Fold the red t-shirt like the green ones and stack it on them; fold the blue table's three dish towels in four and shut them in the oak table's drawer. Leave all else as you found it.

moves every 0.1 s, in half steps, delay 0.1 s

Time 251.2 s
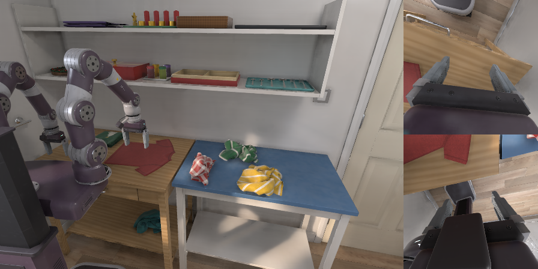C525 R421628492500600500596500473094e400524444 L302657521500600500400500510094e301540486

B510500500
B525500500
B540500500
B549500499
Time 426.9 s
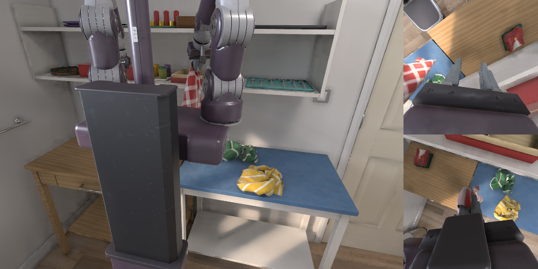C525 R494539501486579560596496527007e516456409 L404559524496598517440484579042e418462459

hold
hold
hold
hold
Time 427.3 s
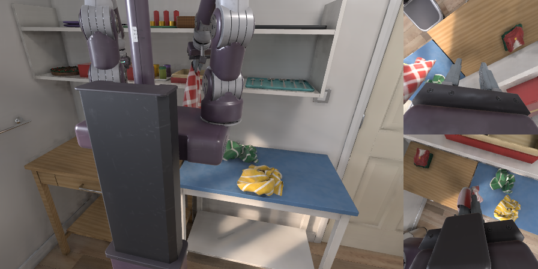C525 R494539501486579560596496527007e516456409 L404559524496598517440484579042e418462459

hold
hold
hold
hold
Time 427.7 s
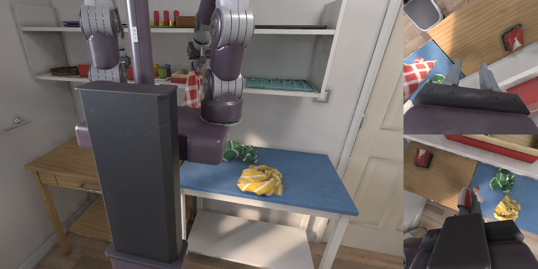C525 R494539501486579560596496527007e516456409 L404559524496598517440484579042e418462459

hold
hold
hold
hold
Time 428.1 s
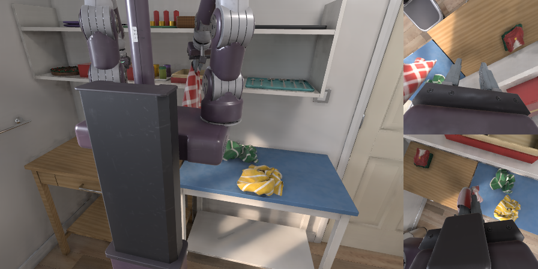C525 R494539501486579560596496527007e516456409 L404559524496598517440484579042e418462459

hold
hold
hold
hold
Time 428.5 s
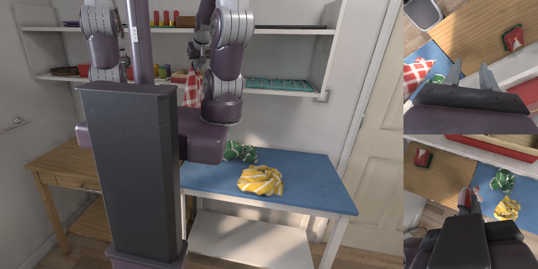C525 R494539501486579560596496527007e516456409 L404558524496598517440484579042e418462459

hold
R501498497498508507500 L507508496501506496500
R501498497496518514500 L514520491501512489503
R502498499496520514500 L518526490500514487500
R502498499496520514500e498492507 L516526491500514487500e495506506
